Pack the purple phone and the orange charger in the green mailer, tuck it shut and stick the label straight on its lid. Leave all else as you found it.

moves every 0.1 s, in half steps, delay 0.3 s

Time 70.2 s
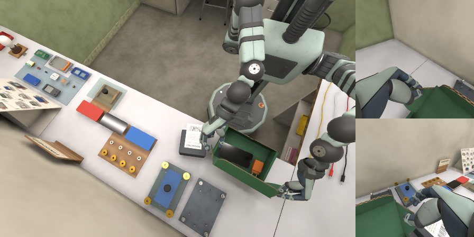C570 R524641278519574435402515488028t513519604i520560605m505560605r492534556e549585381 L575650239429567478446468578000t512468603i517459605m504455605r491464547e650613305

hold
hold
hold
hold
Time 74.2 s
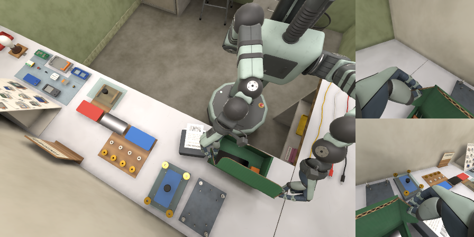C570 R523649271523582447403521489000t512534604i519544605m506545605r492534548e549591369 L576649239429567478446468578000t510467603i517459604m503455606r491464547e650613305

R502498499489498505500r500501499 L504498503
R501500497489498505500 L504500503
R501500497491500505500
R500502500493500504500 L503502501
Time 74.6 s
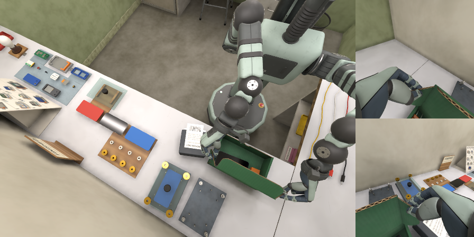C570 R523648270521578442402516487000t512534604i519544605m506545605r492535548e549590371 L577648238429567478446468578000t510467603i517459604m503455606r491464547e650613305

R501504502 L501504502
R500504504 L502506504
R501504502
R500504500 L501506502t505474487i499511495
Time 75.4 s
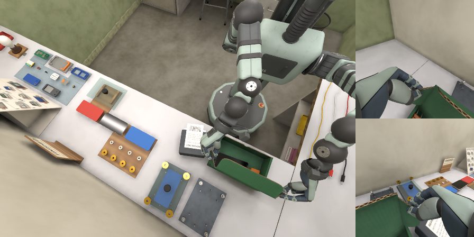C570 R523650270519576437402512485000t513535604i519544605m506544605r492536547e549590371 L577649239429566477446468578000t510468603i520461604m504455606r491464547e651613305

hold
R503498501499502498500 L500506504
R505498502500502496500 L500504509504500498500
R508498503500502491500 L499502516505498497500
R509498504499504489500 L496500522505498497500t507473486
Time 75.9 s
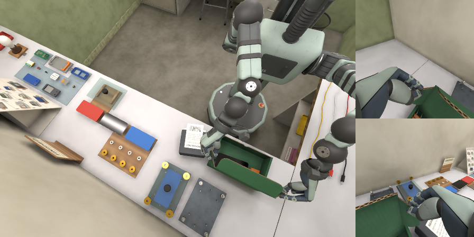C570 R523650270519576437402512485000t513534604i519544605m506544605r492536547e549590371 L577649239429566477446468578000t510468603i519461604m504455606r491464547e651613305

R512498505498506487500 L492498524504498495500
R514498506498506487500 L492498524e486486512
R516498505498508487500 L490498525502500499500i496514493e491484513
R519498506498508487500 L490500525e491488509
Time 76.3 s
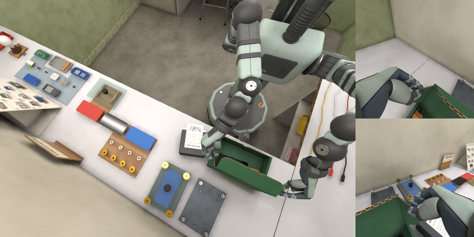C570 R524650270521575437402517488000t513534604i519544605m506544605r492536547e548590371 L577649241430567478445467576000t510468603i519460604m504455606r491464547e651612305

R521498503496508488500 L488500524e490492507
R522500500496510488500 L484502522e488492506
R523500497497510490500 L481502521e486492507
R523500497497508490500 L479502520e484494508
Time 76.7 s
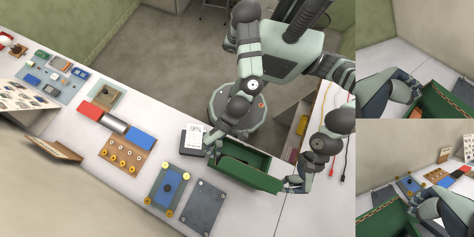C570 R526650271523572435404526495000t513534604i519545605m506545605r492536547e547590372 L576649245431569477443467575000t512468604i519458605m503455606r491464547e650609308

R522500495496504493500 L478502518e483496506
R518500495496502493500 L479502515e485496505
R515500495 L480502514
hold
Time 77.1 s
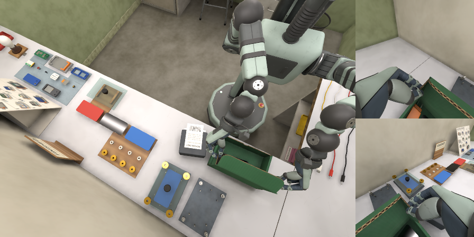C570 R528650271520570432405531504000t513533605i519546606m506547605r492536547e549590371 L575649247431569476442467574000t513469604i519456606m503455606r491464547e648607310

hold
hold
R515502495t502525488i498487495m498486494r500501500 Lt502475488i497516492m501511493
R518502495t501523490i498488496m498488495 L482504514t501478490i497514493m501510494
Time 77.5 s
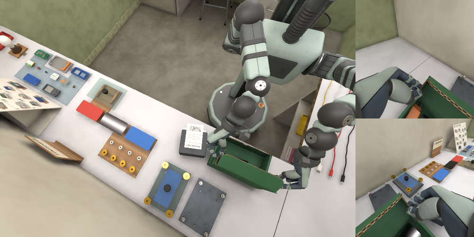C570 R529650271519569431406532506001t514533605i519546606m506547605r492536547e549590371 L575649247432569476441468574001t514469604i519456606m503455606r491464547e648606311

R519502497496494497500t500521491i498489496 L482506518499506503500t500479491i497514494m500508496
R522504500494494501500t499520492i497489496m498488495 L482508522496506505500t499481492m499506498
R527514513488492504500t498518492i498488495m500489495 L490512534492508506500i492515493
R534524527485492505500t498518493m500490496 L501524547487508509500t497482493i492514494
R538534539480492506500t496517493 L509536554481508512500i494514494
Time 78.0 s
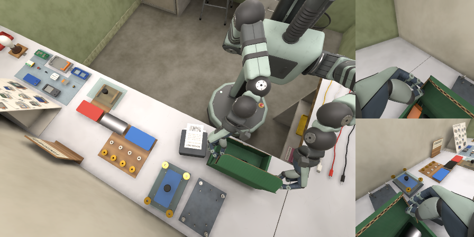C570 R529650272519569430405532506003t515533605i521549607m504547606r492537547e550590371 L575650248432569475441468574001t516469604i524456606m506456605r491464547e648606310

R537544542478492509500i497488496m500491496 L516546554480508513500t497482493i497513495m499505498
R534552541478490509500 L516556550482510514500
R530558536478488509500t496516493 L516562544481510512500
R523562531479490511500 L515566537481508512500t499482493
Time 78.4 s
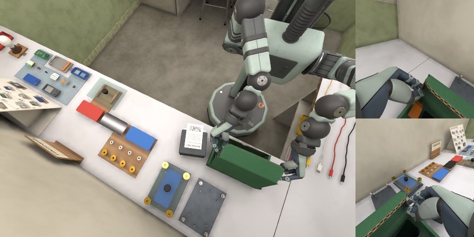C570 R533654279515560422404526501003t516532605i522550607m504546606r492537547e550587377 L578653256427560468444474579003t515470605i520455606m506455606r491464547e659607309

R519560528480492510500t497516494 L512564532480508510500
R515546521484494508500t499516494 L508550525486506507500
R512532514489494505500 L506536520491506505500
R511516508495494503500 L500520513495504503500
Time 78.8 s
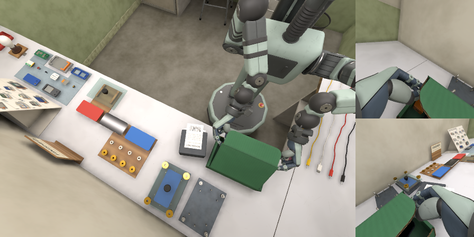C570 R537665287514548414402518494003t513532605i522550607m505546606r492537547e554588373 L583664264421548462449482584002t512471605i521456606m505455606r491464547e664611306

hold
R507500501
Lt503482493
Lt502486495i496509496m500504498
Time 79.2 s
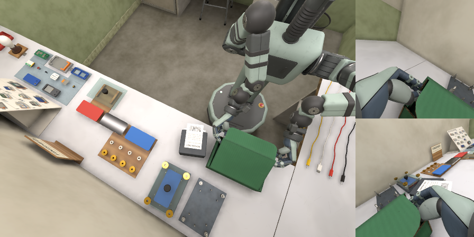C570 R538670290514543411401514491003t512532605i522549607m505546606r492537547e557591369 L584670266418542460451486586002t512471605i521456606m505455606r491464547e663613305

R503500501 L496502506t501495499i499503499m500501499
R499500503t502516494m500493496 L498502505t500501500i501500500m500499500
R496500502 L502502504i501500500
R497498504i496488495 L504502503502502499500t499501500i499500500m500498500
R499498503 L507502505i499500500
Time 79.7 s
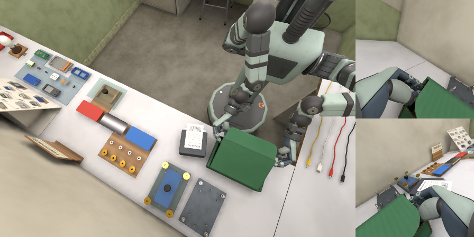C570 R538671290514543411401514491003t512532605i522549607m505546606r492537547e557591369 L584670266418542461451486586003t512471605i520455606m505455606r491464547e663613305

L512500510t499503499i500496500m500497500
L520496517t500506499i499496498m500493500r500501502
L525496523500502500500t501508500i499488499m500490500r500501504e525502501
Ri498492497m499492497 L535496516505508502500i499490499m500491499r500501504
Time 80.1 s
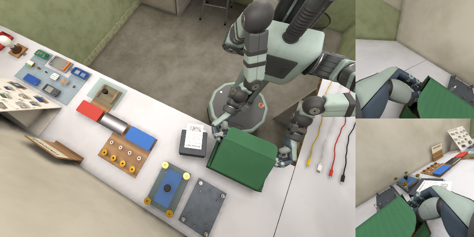C570 R537671291515543411401514490001t512532605i520546606m506546606r492537547e556590370 L585670267418543462452485586007t512473605i521453607m505453606r491464547e665613305

L542496503513514504500t501503500r500501505
L546494485519520506500t500499500i500499500m500498500r500501504
L541492470522526507500t500499500r500501504
L518494457522528509500t500503500i500497500m500496500
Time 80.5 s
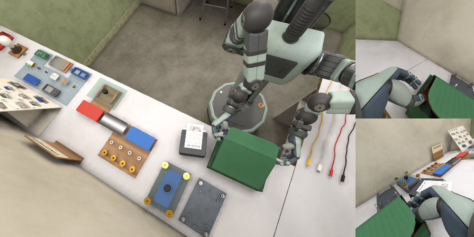C570 R537670291515543411402514490001t512532605i520545605m506546606r492537547e556590370 L590670270417544465454484587023t512480605i520444606m505444606r491465550e672614305

L494498449522530509500t500507500i500493500m500493500
L472502440520530508500t500510500i500490500m500490500
L460502435520528508500t500511500i500489500m500489500
L456504435522528509500t500511500i500489500m500489500
